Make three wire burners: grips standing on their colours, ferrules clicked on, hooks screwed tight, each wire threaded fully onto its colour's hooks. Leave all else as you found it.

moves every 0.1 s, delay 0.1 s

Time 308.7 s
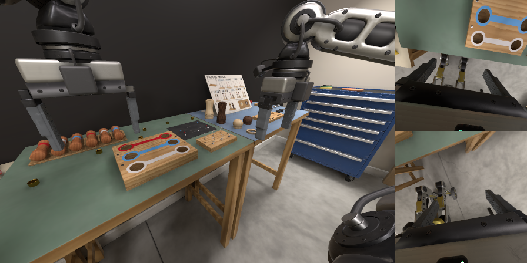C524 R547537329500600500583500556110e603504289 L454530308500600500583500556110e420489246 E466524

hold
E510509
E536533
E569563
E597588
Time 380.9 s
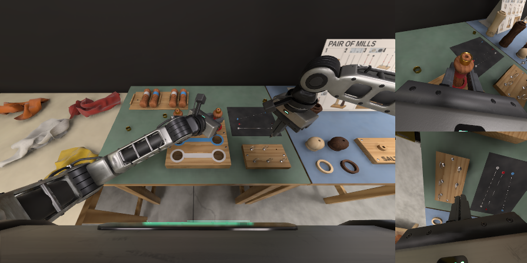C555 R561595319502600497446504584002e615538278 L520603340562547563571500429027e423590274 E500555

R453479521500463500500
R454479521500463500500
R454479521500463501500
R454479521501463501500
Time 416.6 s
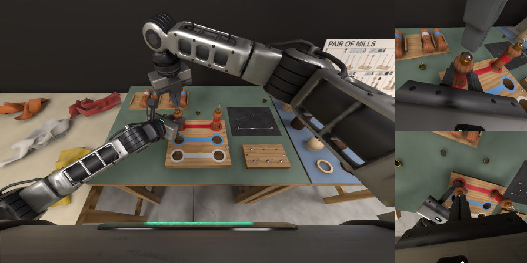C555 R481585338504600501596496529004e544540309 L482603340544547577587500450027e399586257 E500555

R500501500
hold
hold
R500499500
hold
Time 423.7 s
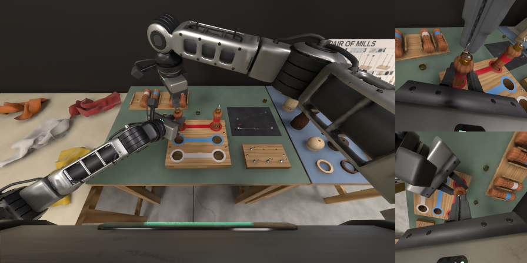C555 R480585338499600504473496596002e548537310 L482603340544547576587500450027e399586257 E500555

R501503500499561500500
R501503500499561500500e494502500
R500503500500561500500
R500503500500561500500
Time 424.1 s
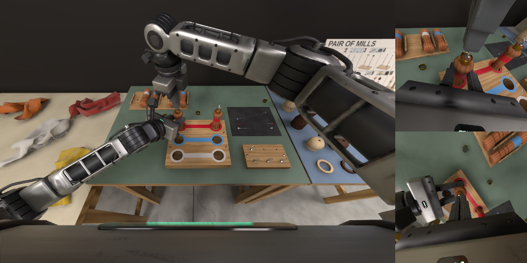C555 R480585338502600503559496581002e546538310 L482603340544547576587500450027e399586257 E500555

R500503499500561500500
R500503499500557500525
R500501500500536501500
R500500500500509501500
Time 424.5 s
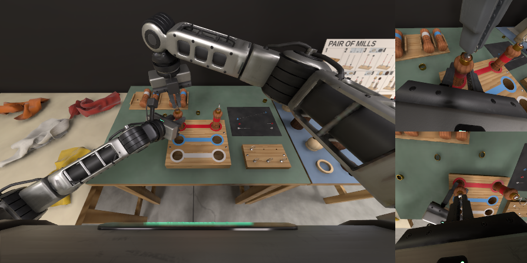C555 R481586338504600500598496519027e544540309 L482603340544547576587500450027e399586257 E500555

R500498500500477501500e504495501
R499499500500453501500
R499500500499442501500
R499500500499439501500
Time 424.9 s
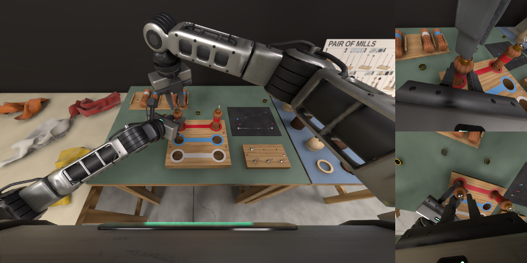C555 R480585338502600501574498568027e545539309 L482603340544547576587500450027e399586257 E500555

R500499500499439501500e504495501
R500500500499439501500
R500500500498439501500
R500500499498439500500
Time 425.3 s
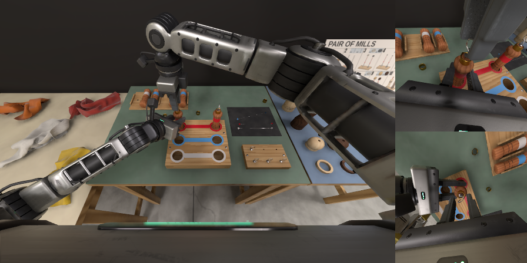C555 R480585338499600500493500600027e547538310 L482603340544547576587500450027e399586257 E500555

R500500500499439500500e498493501
R500500500499439499500
R501500500500439499500
R501500499500439499500
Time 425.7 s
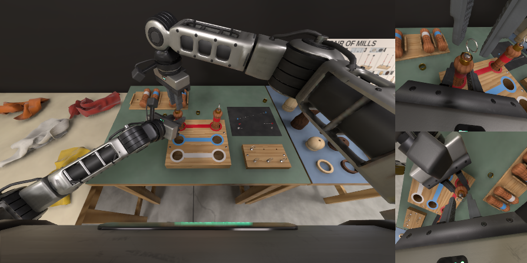C555 R480585338501600498417502556027e546535310 L482603340544547576587500450027e399585257 E500555

R501500500500439499500
R500500501500443499474
R500500501500464499500
R500500500500487500500
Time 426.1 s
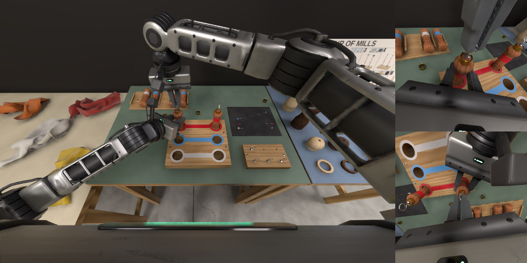C555 R481585338503600500401503487002e545535310 L482603340544547576587500450027e399585257 E500555

hold
R500500500500504500500
R500501500500525500500e500497500
R500503499500548500500
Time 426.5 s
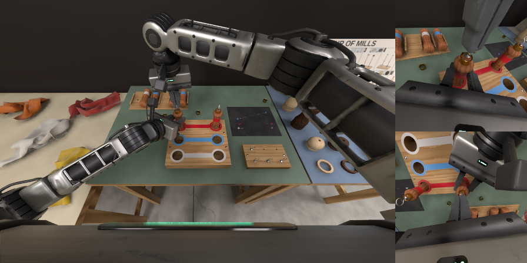C555 R481585338504600500401504489002e545535310 L482603340544547576587500450027e399586257 E500555

R500503499500559500500
R499503499499561500500
R499503500499561500500
R499503500499561500500e501503500
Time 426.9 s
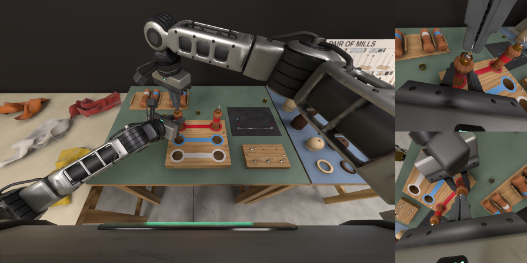C555 R480585337502600497434504575002e545536310 L482603340544547576587500450027e399586257 E500555

R499503500500561500500
R499503500500561500500
R499503500500561500500
R499503500500561500500
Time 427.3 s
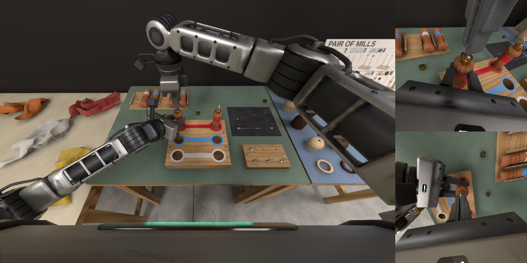C555 R480585337500600496518504598002e546538310 L482603340544547576587500450027e399586257 E500555

R499503501500561501500e505506500
R499503501500561501500
R500503501500561500500
R500503501500557500525
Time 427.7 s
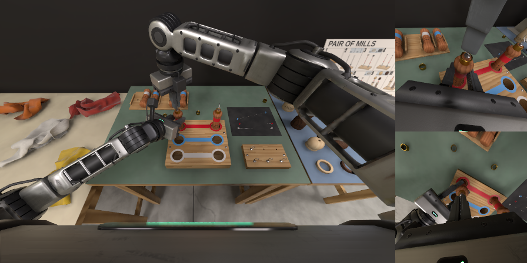C555 R480585337497600497582504557002e547539310 L482603340544547576587500450027e399586257 E500555

R500501501500536500500e502501500
R500498501500513501500
hold
hold
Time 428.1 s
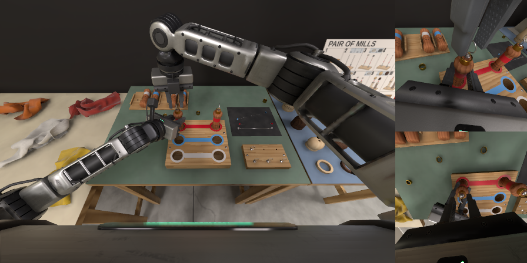C555 R480585338496600499598504517027e548540309 L482603340544547576587500450027e399586257 E500555

hold
R500500500501475499500
R500500499501450499500
R500500499501440499500
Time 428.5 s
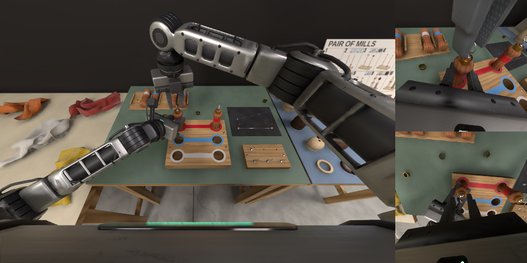C555 R480585338497600498586503550027e547540309 L482603340544547576587500450027e399586257 E500555

R500500500501440499500
R500500500501439499500e499493500
R500500500502439500500
R501500501502439500500
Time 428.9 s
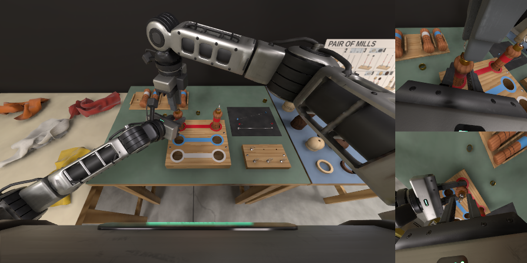C555 R480585337499600498526502597027e546538310 L482603340544547576587500450027e399586257 E500555

R501500501502439500500
R500500501502439501500e503495501
R499500500501439501500
R499500500501439501500
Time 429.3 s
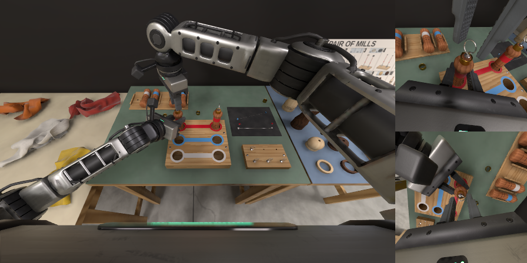C555 R480585338499600500432499573027e547536310 L482603340544547576587500450027e399586257 E500555

R499500499501439502500
R500500499501440502500
R500500500501444502474e502496501
R500500500500464501500
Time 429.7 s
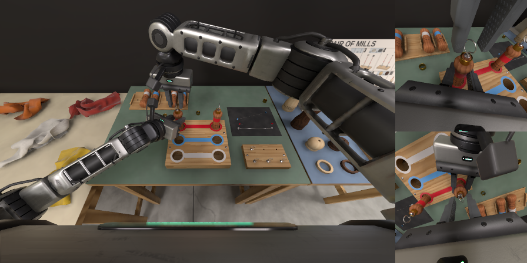C555 R480585337496600499400496495015e548536310 L482603340544547576587500450027e399586257 E500555

R500500500500486500500
R500500500
R500500500500504500500
R500501500500525500500
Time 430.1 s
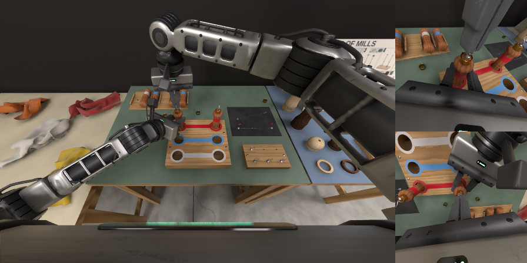C555 R480585338496600499401496485002e548535310 L482603340544547576587500450027e399586257 E500555

R500503500500548500500
R500503501500559500500
R500503501499561500500
R501503501499561500500e499501500
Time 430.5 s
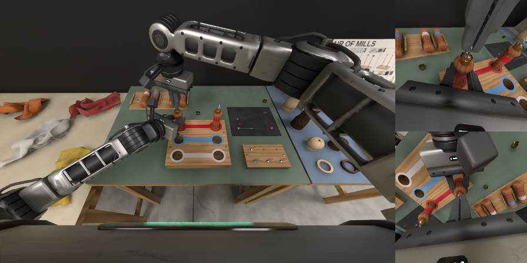C555 R480585338496600502419496559002e549537310 L482603340544547576587500450027e399586257 E500555

R501503500499561500500
R501503500499561499500
R500503500499561499500
R500503500500561500500
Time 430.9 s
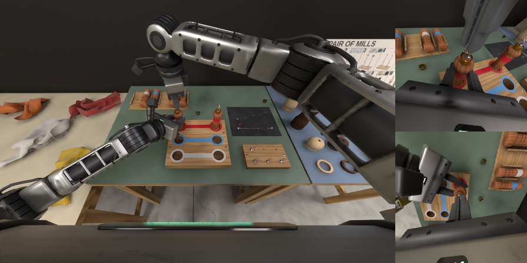C555 R480585338500600503495497600002e547537310 L482603340544547576587500450027e399586257 E500555

R501503500500561500500e498503499
R501503500500561500500
R500503500499562500500
R500503500500562501500
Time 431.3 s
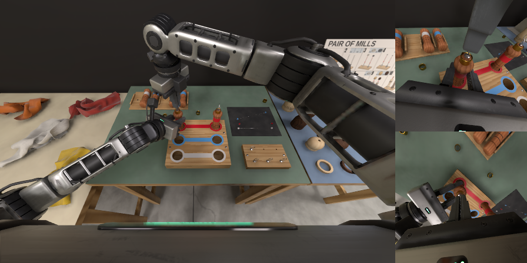C555 R481585338503600503567496574002e546538310 L482603340544547576587500450027e399586257 E500555

R500503500500559500500e497504499
R500503500500548500500
R500503500500534500500
R500503500500518500500
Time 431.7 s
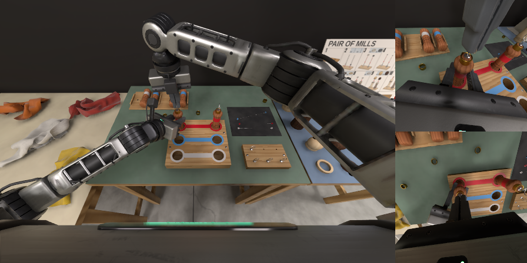C555 R481585337504600499600496503002e544540309 L482603340545547576586500449027e398585257 E500555

R500503501500508500500
L500500500500498500500
hold
R500503501500504501500
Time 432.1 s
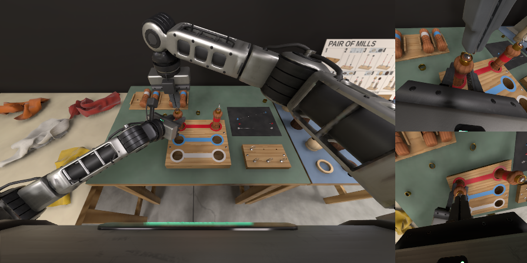C555 R481585338504600499600496498002e544540309 L482603340545547576586500449027e398585257 E500555

R500503501500513500500
R500503501500522500500
R500503500500518500500
hold
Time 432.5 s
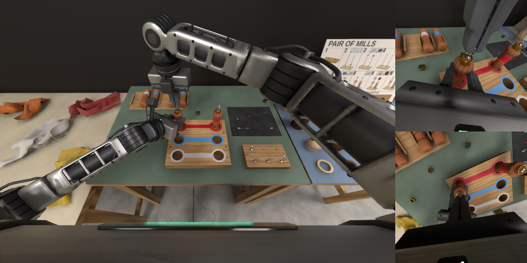C555 R481585337504600499598496479002e544541309 L482603340545547576586500449027e398585258 E500555

R500503501
hold
L500500499500498500523
hold
hold
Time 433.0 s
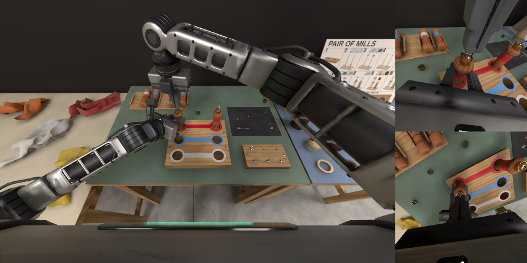C555 R480585337504600499597496477002e544541309 L482603340545547576586500449042e398585257 E500555

L499500501
R501503500500499500500
R501501500500494500500
R500500501500489500500
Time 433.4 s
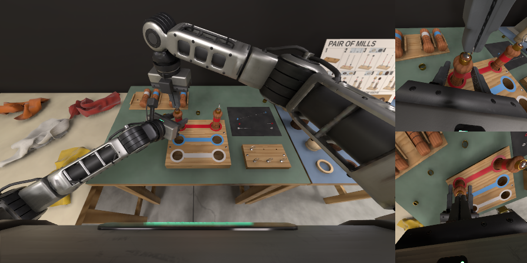C555 R480585337503600499597496476002e544541309 L482603340544547576587500450050e399585257 E500555

R500500501500486500500
R500500500500486500500
R500500500500491500500
R500500500500497500525
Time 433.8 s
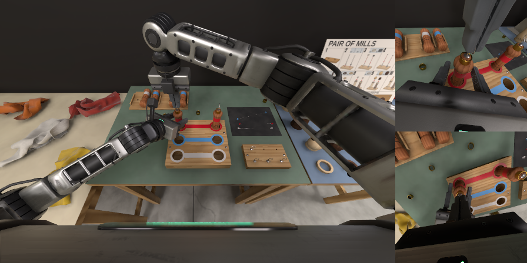C555 R481585337504600499600496493002e544541309 L482603340544547576587500450050e399586257 E500555

hold
hold
hold
hold
hold
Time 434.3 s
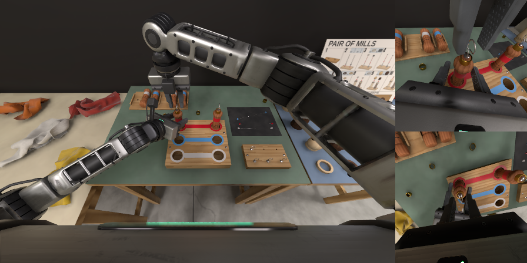C555 R480585337504600499600496496027e544541309 L482603340544547576587500450050e399586257 E500555

hold
R500494501 L498498495
R501488501500499500488 L494494490
R507482500500497500500 L490487484499500501500
R515480501500493500500e516487503 L485481482498501503500
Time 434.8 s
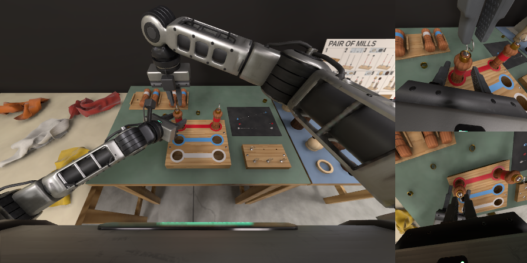C555 R482581338504600499600496498015e545539309 L479600336544548576587500450050e396584255 E500555

R529484503500487501500e532483504 L480476487494503510500
R542492504500481501500e542488503 L473474493489505517500
R550498506499477500500e548498498 L463477496483506524500
R554501506499475500500e548501495 L453482496479507528500
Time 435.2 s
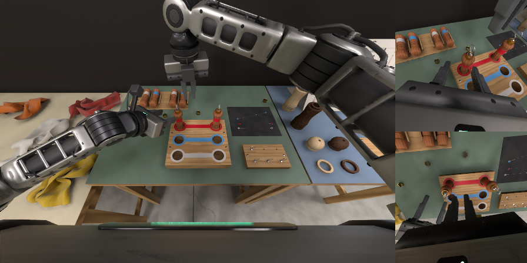C555 R495576339503600500598497519015e556534310 L470591332538563568583509445050e388574260 E500555

R554502505499475500500 L446485491477507527500
R554504505499475500500 L444486484476506524500
R553509505499475500500 L446486476476505520500
R551515505500476500500 L449486470476505516500
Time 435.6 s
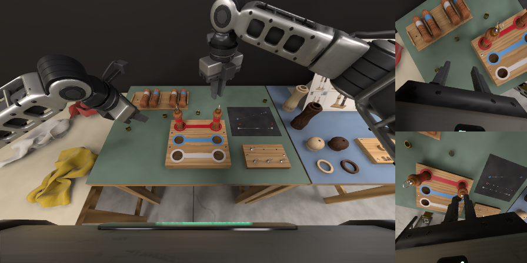C555 R521579342502600500582498557015e581536305 L445584325511593536571518432050e381554269 E500555

R548522505500477500500 L455486466476504512500
R547527504499478500500 L461487464478504508500
R546529504499478500500 L473490470483504504500e490482488
R546529504500478500500 L483493479488502502500e493483492
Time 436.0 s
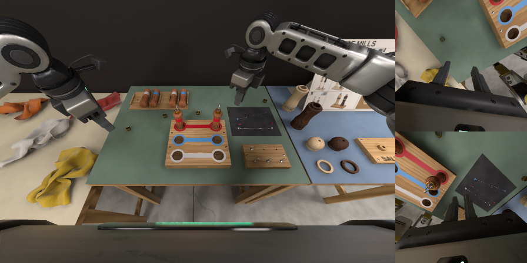C555 R539588343501600500562499579015e593539299 L430579313501600508565506424050e377547265 E500555

R547530505500478501500 L492497489493501501500
R547529505500479501500
R546529505500479500500
R546529504500478500500
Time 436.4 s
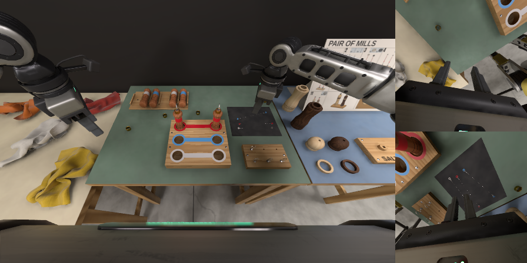C555 R559600345500600500534500594015e604543290 L427578308500600500564500423050e375543263 E500555

R544528504500479500500
R541526504500481500500
R531520503500485500500
R520513502500490500500
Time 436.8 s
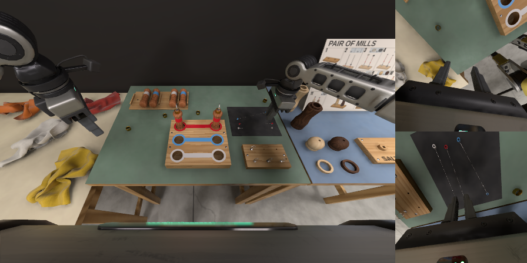C555 R578613347499600499503501600015e610546283 L427578309500600500564500423050e375543263 E500555

R510506501500495500500
hold
hold
hold
hold
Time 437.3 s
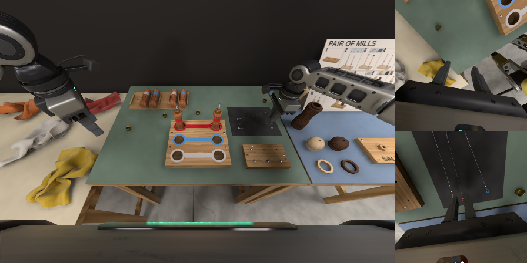C555 R581614347499600499499501600015e610547282 L427578309500600500564500423050e375543263 E500555

hold
R499506501
R498513501501500499500
R498519500
R499519500
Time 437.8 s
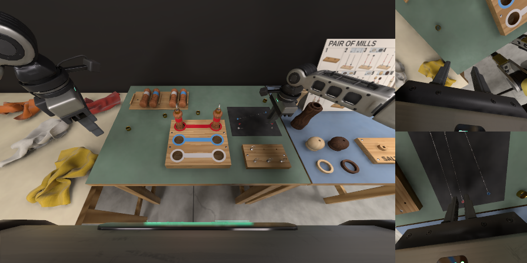C555 R580619347500600500499500600015e609549283 L427578309500600500564500423050e375543263 E500555

R500515500
R500509501
R500504500
hold
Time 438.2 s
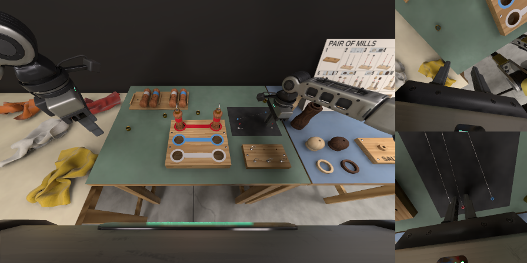C555 R580623347500600500499500600015e608551283 L427578309500600500564500423050e375543263 E500555

R500501499500500500486
hold
hold
hold
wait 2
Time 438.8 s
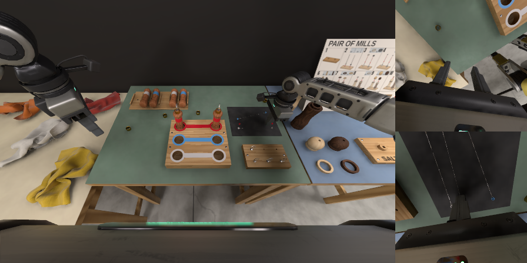C555 R580623347500600500499500600000e608551283 L427578309500600500564500423050e375543263 E500555

R500499501
R501495501
R501488501
R500481500
R500476498
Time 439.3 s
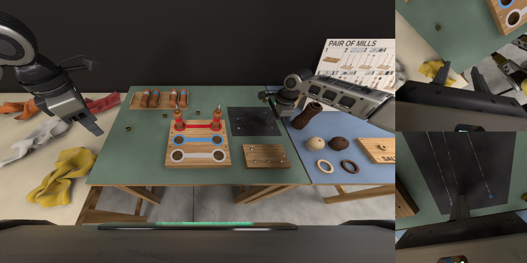C555 R581620347500600500499500600000e609550283 L427578309500600500564500423050e375543263 E500555

R502474495e508485496
R504478488e511487491
R505484481
R507492473
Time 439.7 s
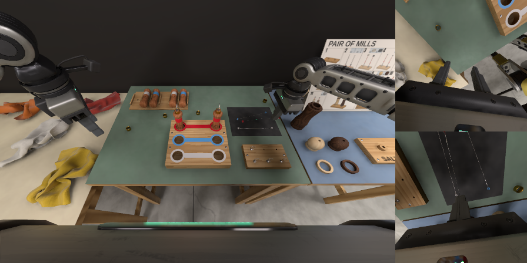C555 R582610344500600500499500600000e612545280 L427578309500600500564500423050e375543263 E500555

R509497467
R510500464
R510501464
R510501464
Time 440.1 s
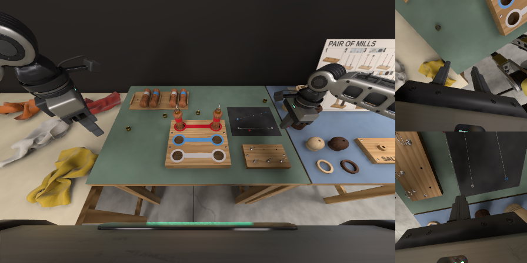C555 R586609328500600501499499600000e621542266 L427578309500600500564500423050e375543263 E500555

R509502465
R508505471499501500500
R506510478
R504515486
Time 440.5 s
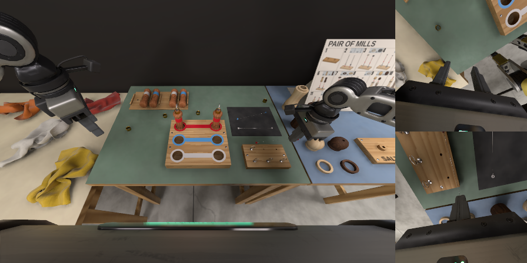C555 R589611315500600500500500600000e626539256 L427578309500600500564500423050e375543263 E500555

R502518493
R501517498
R500514499
R500510500
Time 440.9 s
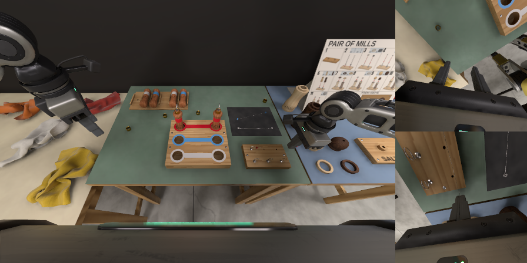C555 R590618313500600500500500600000e625540255 L427578309500600500564500423050e375543263 E500555

R500506500
hold
hold
hold
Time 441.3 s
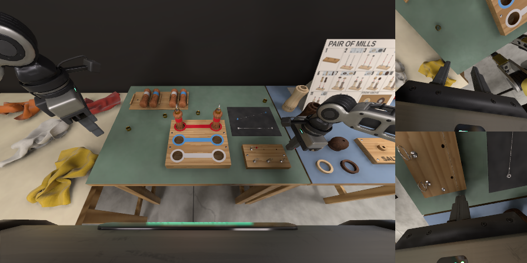C555 R590620313500600500500500600000e625541255 L427578309500600500564500423050e375543263 E500555

R500500500500500500512
hold
hold
hold
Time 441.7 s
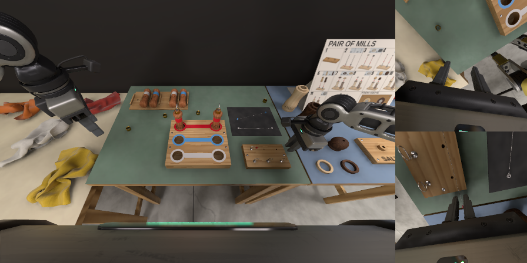C555 R590620313500600500500500600012e625541255 L427578309500600500564500423050e375543263 E500555

R501502500
R501505500501500499500
R501507500501500498500
R500507500500500497500
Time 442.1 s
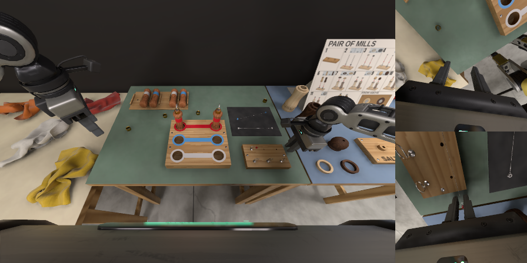C555 R590621313502600501500499600012e625541256 L427578309500600500564500423050e375543263 E500555

R500505500
hold
hold
R500500500500500500488
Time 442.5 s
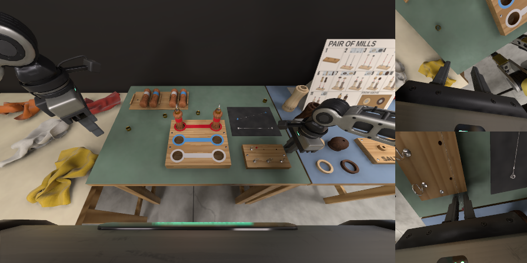C555 R590623313503600500500500600012e625542256 L427578309500600500564500423050e375543263 E500555

hold
hold
hold
R500499500
R500495500
